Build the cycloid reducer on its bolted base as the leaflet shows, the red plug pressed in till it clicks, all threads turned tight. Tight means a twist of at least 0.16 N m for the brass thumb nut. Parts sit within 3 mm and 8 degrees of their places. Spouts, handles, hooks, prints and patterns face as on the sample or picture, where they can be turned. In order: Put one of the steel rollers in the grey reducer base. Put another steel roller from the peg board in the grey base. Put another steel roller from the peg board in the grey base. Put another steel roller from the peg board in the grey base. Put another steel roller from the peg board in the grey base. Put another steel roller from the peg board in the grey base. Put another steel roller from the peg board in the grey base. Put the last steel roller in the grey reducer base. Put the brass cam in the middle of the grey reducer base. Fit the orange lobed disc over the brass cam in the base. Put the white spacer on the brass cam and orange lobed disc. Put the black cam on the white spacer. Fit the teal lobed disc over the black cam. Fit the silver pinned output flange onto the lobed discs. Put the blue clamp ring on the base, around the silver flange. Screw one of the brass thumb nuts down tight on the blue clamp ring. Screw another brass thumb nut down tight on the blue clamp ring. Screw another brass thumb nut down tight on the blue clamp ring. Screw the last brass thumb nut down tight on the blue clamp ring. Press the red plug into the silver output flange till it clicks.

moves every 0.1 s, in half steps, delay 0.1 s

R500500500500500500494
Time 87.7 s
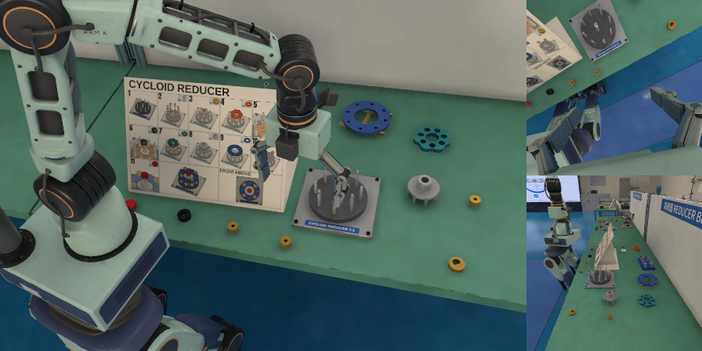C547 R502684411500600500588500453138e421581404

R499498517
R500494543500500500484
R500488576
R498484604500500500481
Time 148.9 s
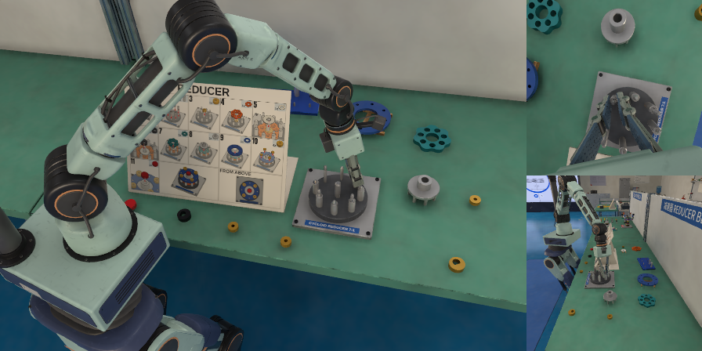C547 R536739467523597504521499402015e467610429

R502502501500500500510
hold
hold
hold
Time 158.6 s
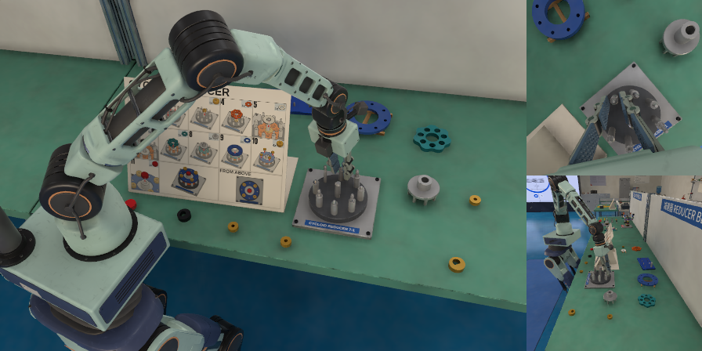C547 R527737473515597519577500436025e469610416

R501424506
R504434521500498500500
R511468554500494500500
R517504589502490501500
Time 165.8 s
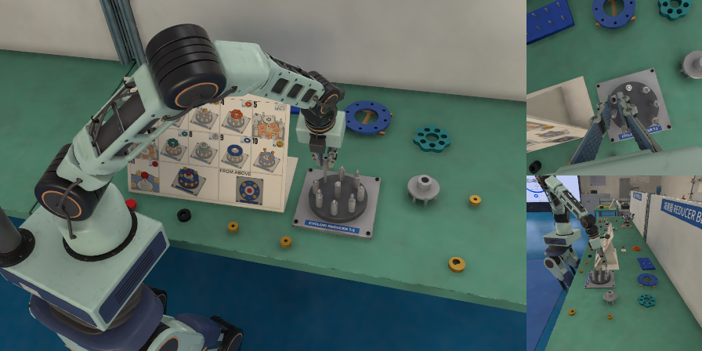C547 R517727471508595530596501473015e464605400

R501504498
R504506498
hold
R502506501
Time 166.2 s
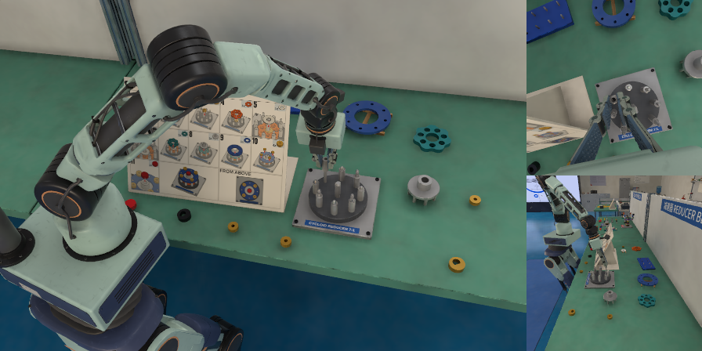C547 R517728471508595530596501473015e465605400

R500500500
R500500500
hold
hold
R500516500
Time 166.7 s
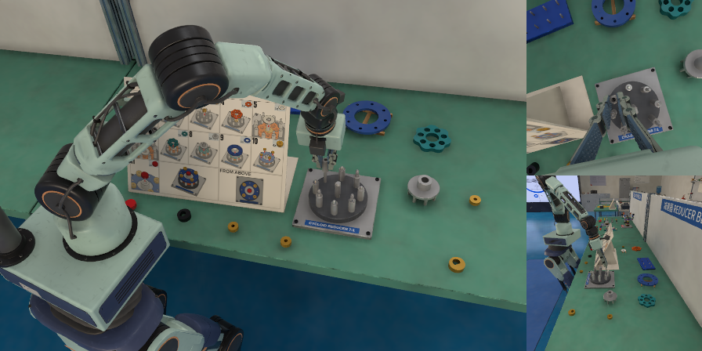C547 R517728471508595530596500473015e465606400

R500532500
R500542500
R500542500
R500532500
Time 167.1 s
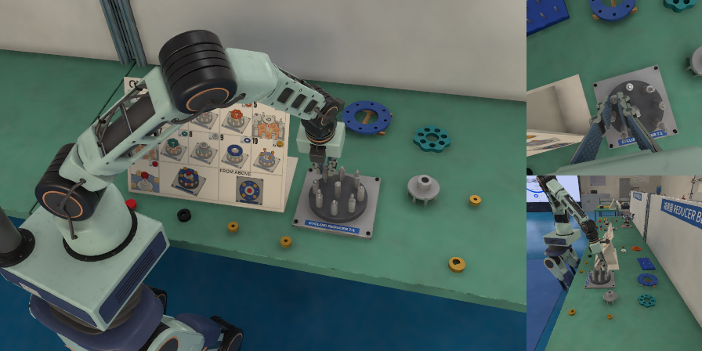C547 R517735471508595530596501473015e468608401

R502522501
hold
hold
R500504500499500502510
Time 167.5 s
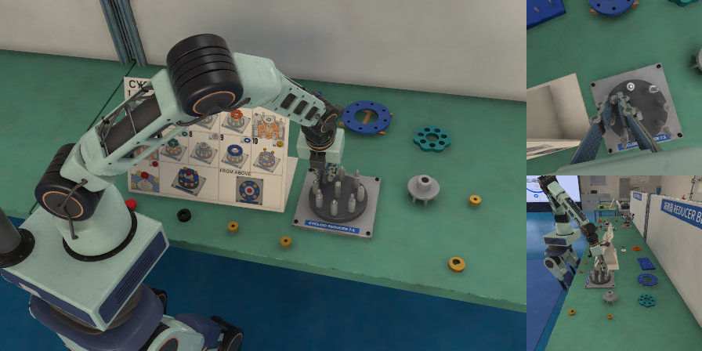C547 R517738471508595530596500473015e470611402

hold
hold
hold
R500494500
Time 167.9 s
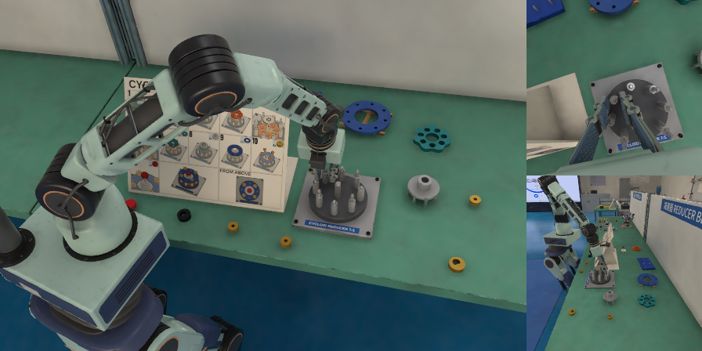C547 R517739471507595530596501473025e470611402

R500474500
R501450498e478478483
R506428495500504500500e469470478
R517422485500510500505
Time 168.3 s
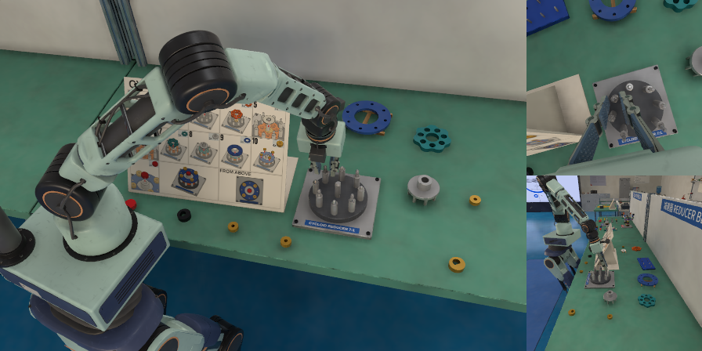C547 R517732471508595530596501473025e468608401

R542448462500524500500
R568484438499540502509
R584504423498550503500
R587508420496554502503
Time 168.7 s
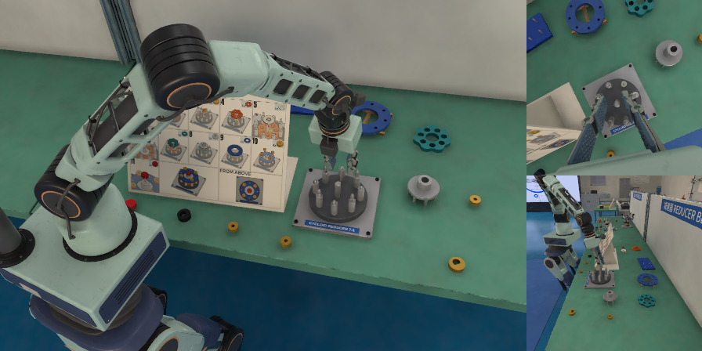C547 R528723461513595527588501452035e463604398

R588512419497556500500
R591516418497556500503
R589522417497554500500
R587526420497554500500
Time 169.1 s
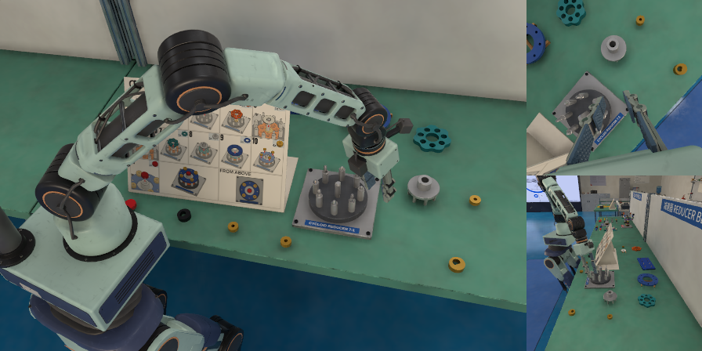C547 R548726444521596518561501421042e467607400

R588530419497554500503e540548508
R585534422497552500505
R585538419499554502500
R584538423499552502500
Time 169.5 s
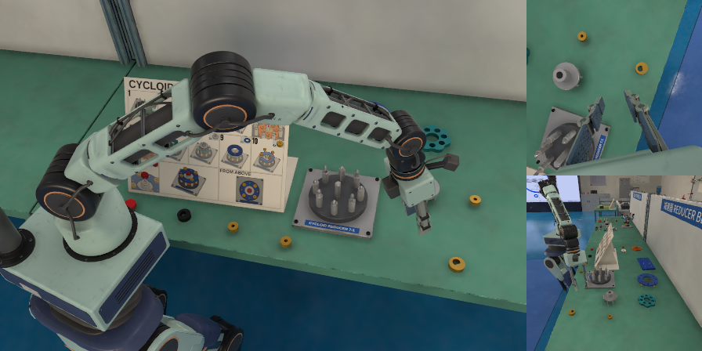C547 R567732427524597507526501403047e475618402

R574536430497546500500
R559534447498536499500
R537532468498522499500
R517532485500510500500
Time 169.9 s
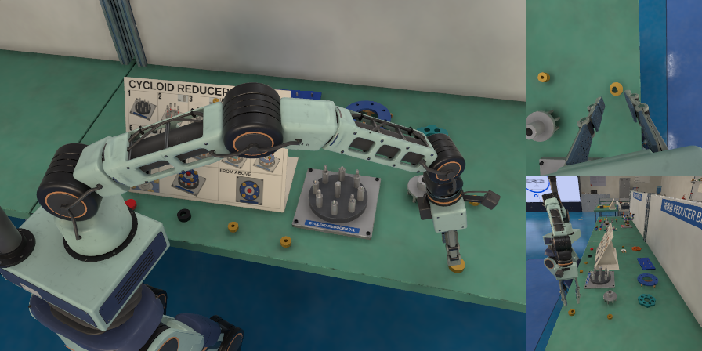C547 R581740413523597499494500400047e484634404

R505520496
hold
hold
hold
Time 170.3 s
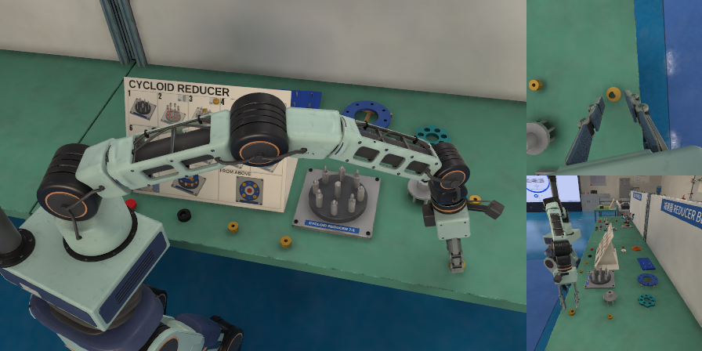C547 R582744412523597499492500400047e486640404

hold
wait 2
R507510500500492500500
R514520498498482499500
R511528496500484500500
